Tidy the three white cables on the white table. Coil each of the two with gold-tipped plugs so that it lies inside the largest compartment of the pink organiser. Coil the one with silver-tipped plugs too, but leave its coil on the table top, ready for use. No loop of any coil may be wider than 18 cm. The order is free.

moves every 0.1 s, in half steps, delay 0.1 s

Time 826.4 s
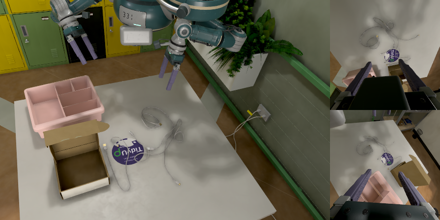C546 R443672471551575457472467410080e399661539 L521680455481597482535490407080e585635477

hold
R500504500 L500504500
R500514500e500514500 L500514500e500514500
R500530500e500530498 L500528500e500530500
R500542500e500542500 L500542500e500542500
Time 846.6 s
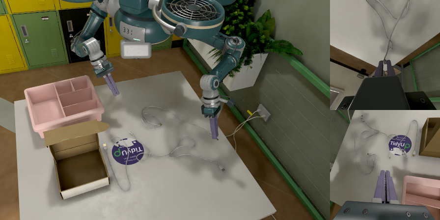C546 R471713465545585473417528452002e419690523 L580712415526589462550521584010e590648483

R545536500527536493500 L577518577506490501500
R547536501527536493500 L574522580506490499500e520464561
R548534505526536495500e537508491 L574526582506488499500
R548534507526538495500e531504492 L575526584508488497500
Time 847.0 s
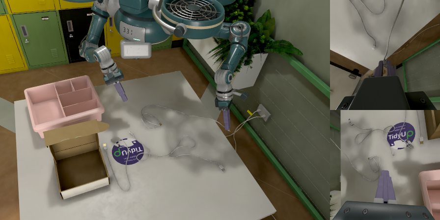C546 R481721466542588479410539482000e429693521 L596716432528590467543519588010e596639497

R546534506526538495500e533504492 L572526580508488497500
R548534507526538495500e531502490 L574528580508488497500
R549534509524538498500e533502492 L571530578508490497500
R544534508524538498500 L567534575508490497500
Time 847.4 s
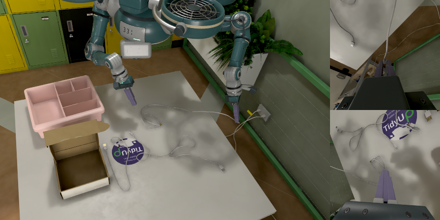C546 R491728467540590485411542515000e436694519 L612722449532591474536513592010e598633507

R546532508524538498500e537500493 L556548563506492497500e504510511
R546532508524536498500e533496490 L546566548504494497500
R536526506520530498500e524494489 L530576531
R527520505514524499500e517494491 L520576519
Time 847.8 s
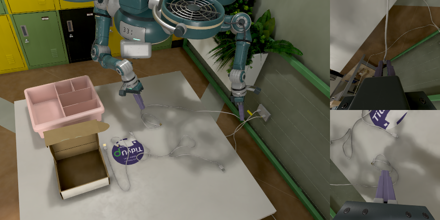C546 R501735469538592491419537546000e444694517 L623734462535591479531509595010e598634509

R523516504510518500500e513494492 L512560510
R519512503510514500500e509494492 L507538507
R511506502506508499500 L503516504
L500506502
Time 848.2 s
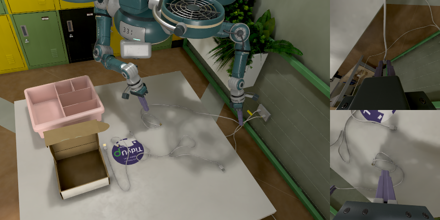C546 R505738470536593493426533558000e447692515 L626744464535591479531509595010e598641503

hold
hold
R508520499498498500500 L498500498
R514542497498494500500e506498497 L494500501
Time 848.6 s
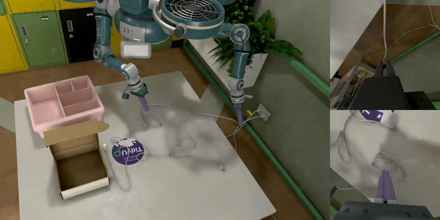C546 R506738470537593494426533559000e448692515 L626745464535591479531509595010e598642502

R518554497498492500500e507494493 L494500501
R515554495496494501500e511496496 L494498501
R511544496 L494500501
R502530502 L494500501
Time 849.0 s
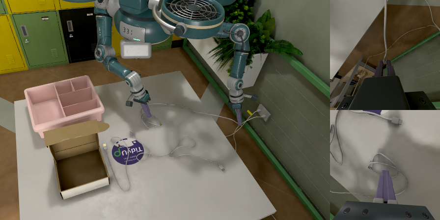C546 R509750469536593494424534555000e450692514 L625745464535591479531509595010e598642503

R487516508502500510500 L490500502
R473508519504500524500e498490488 L490500502
R464504527506500533500e498484480 L488500502498500500500
R455504533507500539510e500480478 L486500501
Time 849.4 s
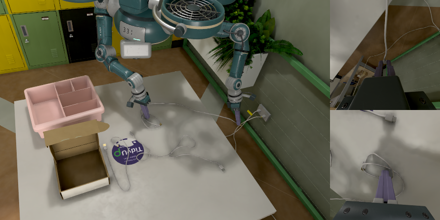C546 R507753471529596495421527555000e451691514 L623745465535591479531509595010e598642503

R455504533507500537508 L484500503
R459502530506500531525 L486500503
R468502526504500520500 L484500503500500502500
R478500522501500508535 L484500503
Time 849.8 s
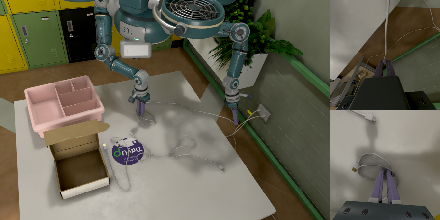C546 R497754479502600499417502556009e451688511 L619745465535591479531510595010e598642504

R481500520 L486500503
R483500519502500500540 L490502502
R483502519502500500540 L492500501
R483500517500500500540 L492500501
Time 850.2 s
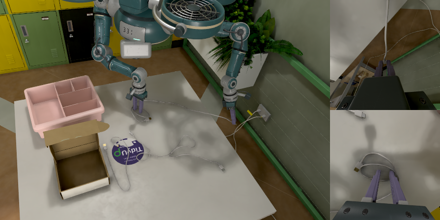C546 R493754483500600500417500556030e447690513 L617745465534591479531510595010e599641505

R484500515500500500540 L494500501498502500500
R490500512500500500535 L494500501
R495500507 L494500501
R498500502 L496500501
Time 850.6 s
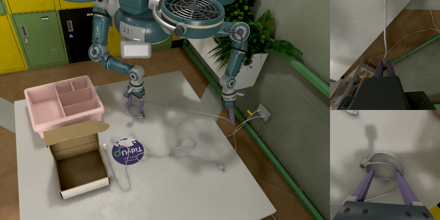C546 R490754486500600499417500556066e443692515 L615745466534591477532511594010e599641505

L510500498
L526500495502498500500
L532500496
R500500500 L528500495
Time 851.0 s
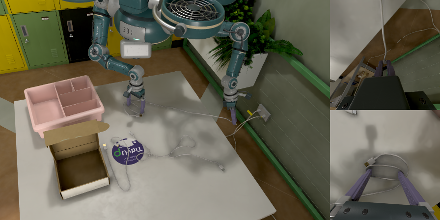C546 R490754486500600500417500556077e442692515 L619745465534592479531511594010e599641505

L524500496500500498500
L520500496
L512500498
hold
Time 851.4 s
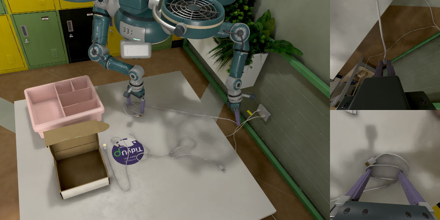C546 R490754486500600500417500556077e442692515 L623745464535591479531510595010e598642504

hold
hold
hold
hold
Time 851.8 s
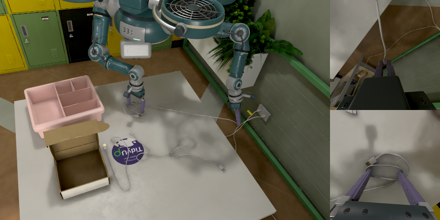C546 R490754486500600500417500556077e442692515 L623745464535591479531510595010e598642503

L506500499
L510500498502500500500
L512500498
L514498497
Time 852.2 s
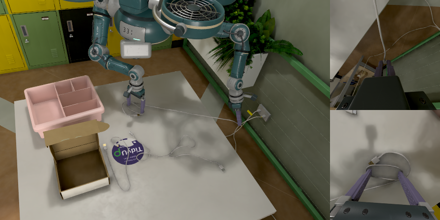C546 R490754486500600500417500556077e442692515 L625745464535591479531510595010e598642503

L514498497
L514500499
L512500500
hold
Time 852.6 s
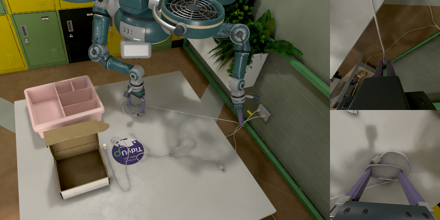C546 R491754486501600499417501556077e443692515 L627745464534592479531510595010e598642502

hold
hold
R494502501500454502500 L497498494500502498500
R494502501500408502500 L488498488
R494502499501390504500 L483498487500504498500
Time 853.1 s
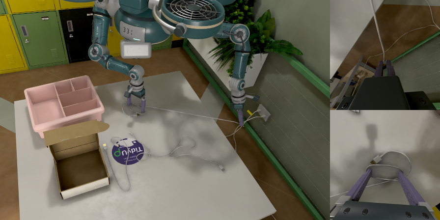C546 R491754486501600500416501554077e442691514 L627745464534592479531510595010e598642502

R494502499500386502500 L481498487
R496500501500388502500 L475498488498504498500
R494500501500386502500 L465500488496504501500
R494502501500388502500 L460500493498504500500
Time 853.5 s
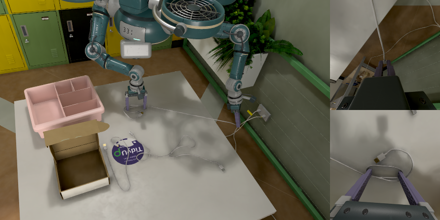C546 R491754486501600499405501468077e440686509 L621745461534591478534510593010e598642502

R494502501500388502500 L456498494498504500500
R494500503500388502500 L452498495496504501500
R496500503500386502500 L453500497496504501500
R496502501501386504500 L453500497
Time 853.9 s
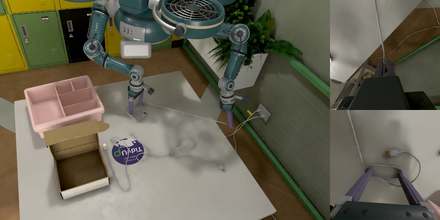C546 R491754486501600499458500409076e439680504 L611745459531592475537512592010e598642502

R494502501501386504500 L453498497498504500500
R494500501502386502500 L456498494496504501500
R494500503502386502500 L460500495496504501500
R494502501500384502500 L466500494498504500500
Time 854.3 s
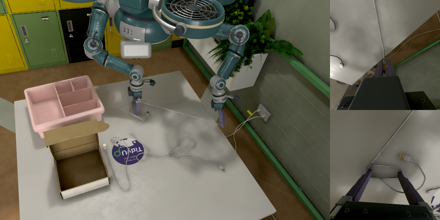C546 R491754486501600500536499407075e440675501 L600745459529592473540514591010e598644501

R494502501500384502500e500496498 L474500493498504502500
R494502501500386502500e498504502 L482500489
R492502503501388504500e498504502 L486500490500504500500
R492502501501388504500e500498500 L482498491500504502500
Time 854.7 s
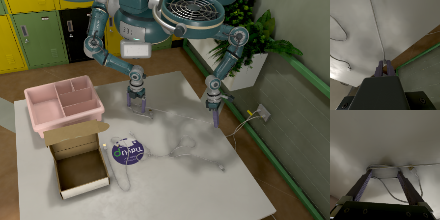C546 R491754486501600500589499454075e440673500 L593745458526592471542516589010e597645500

R494502501500386502500e500500500 L475498495499504504500
R494502501500386502500e500498498 L467500496499504506500
R494502503500386502500e498500500 L461500499501504508500
R494500503500386502500e500498498 L455498500504504511500
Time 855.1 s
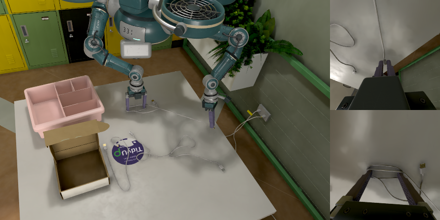C546 R491754485501600500594499533075e440673499 L588745457522593470544517588010e597645498

R494500503500394502500e500500500 L457500500505504513500
R494502503500432502500 L473500499501504508500
hold
hold
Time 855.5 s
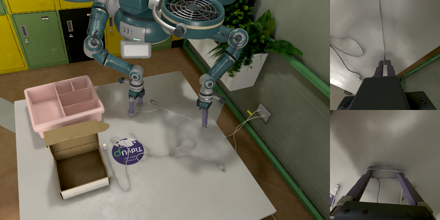C546 R491754486501600500544499590074e440673499 L577745457512595473545519587010e597646497

hold
hold
R494502501500496502500
hold
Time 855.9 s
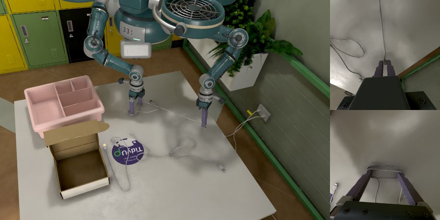C546 R491754486501600500543499591075e440673499 L577745457512595473546519587010e597646497

hold
hold
hold
hold
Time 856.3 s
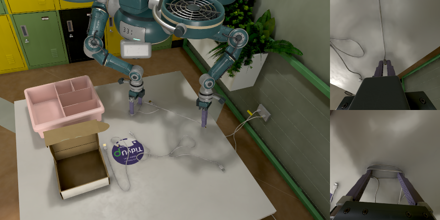C546 R491754486501600500542499591075e440673499 L577745457512595473546519587010e597646497

hold
hold
hold
hold
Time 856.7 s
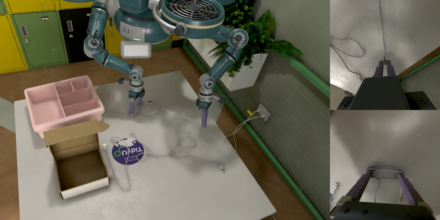C546 R491754485501600500542499591075e440673499 L577745457512595473546519587010e597646497

hold
hold
hold
hold
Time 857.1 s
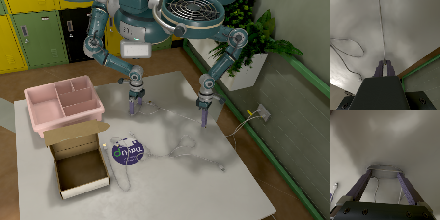C546 R491754486501600500542499591075e440673499 L577745457512595473546519587010e597646497

hold
hold
hold
hold
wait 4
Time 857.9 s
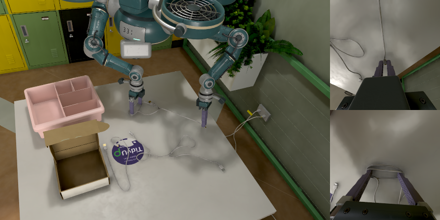C546 R491754486501600500542500591075e440673499 L577745457512595473546519587010e597646497

hold
hold
hold
hold
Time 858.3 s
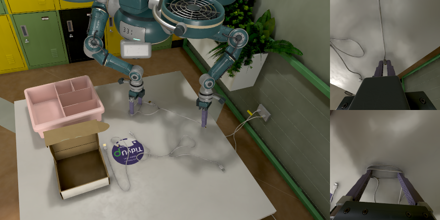C546 R491754486501600500542500591075e440673499 L577745457512595473546519587010e597646497

hold
hold
hold
hold
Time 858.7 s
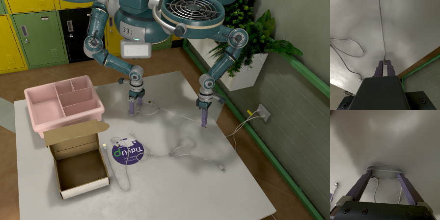C546 R491754486501600500542500591075e440673499 L577745457512595473546519587010e597646497

hold
hold
hold
hold
hold
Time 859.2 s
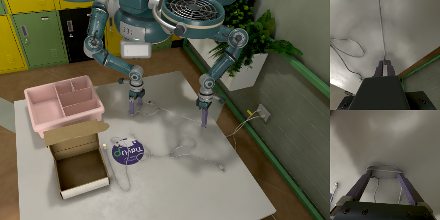C546 R491754486501600500542500591075e440673499 L577745457512595473546519587010e597646497

hold
hold
hold
hold
hold
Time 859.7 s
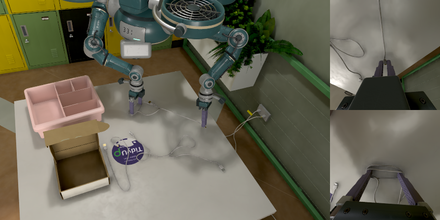C546 R491754486501600500542500591075e440673499 L577745457512595473546519587010e597646497

hold
hold
hold
hold
hold
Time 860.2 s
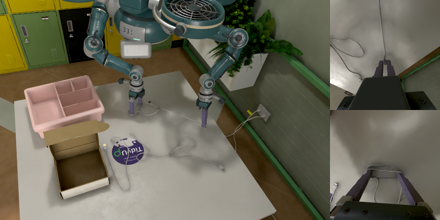C546 R491754486501600500542500591075e440673499 L577745457512595473546519587010e597646497

hold
hold
hold
hold
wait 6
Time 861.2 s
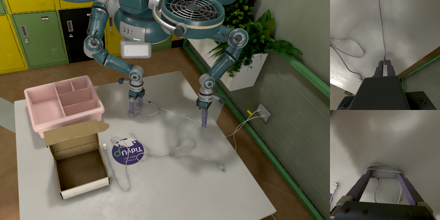C546 R491754486501600500542500591075e440673499 L577745457512595473546519587010e597646497

hold
hold
hold
hold
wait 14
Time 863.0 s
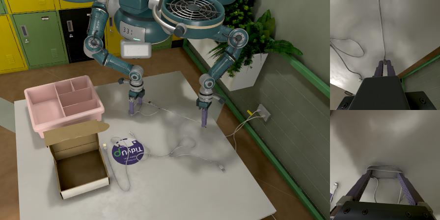C546 R491754486501600500542500591075e440673499 L577745457512595473546519587010e597646497

hold
hold
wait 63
R494500503500526502500 L518500533500488498500
R494500503500554502500 L531500569499476496500
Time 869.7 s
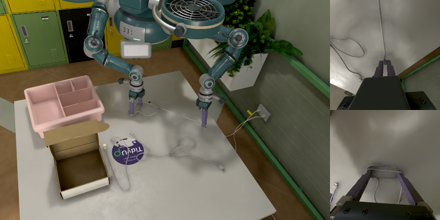C546 R491754485501600500544500590075e440673499 L577745458512595473545519587010e597646497

R497502505500568502500 L531500588499470496500
R500502500500566502490e498520513 L520500584501472496500e507492539
R500500498500548500500 L510500553502482498500
R500500500500526500490
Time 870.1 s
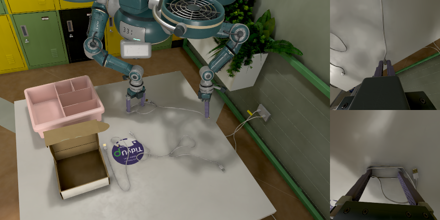C546 R490754486500600500580500560076e440676501 L583745475520595476527518594010e599643505

R500500500500514500500
R500498500500512500490 L500500500
R500488500506508497490
R500476500513502494500
